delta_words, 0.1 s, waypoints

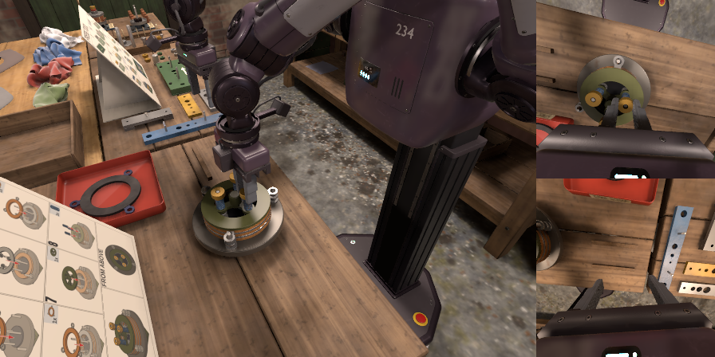R -176 365 729, 0 100 0, -60 1 80, 80. L -60 414 432, 0 100 0, 53 0 -85, 24. Base. Camera 537, -3 66 75, 100 5 0

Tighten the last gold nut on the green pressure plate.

R right 1 tipaway 0 open 1 L right 2 ccw 2 open 15 B500500500
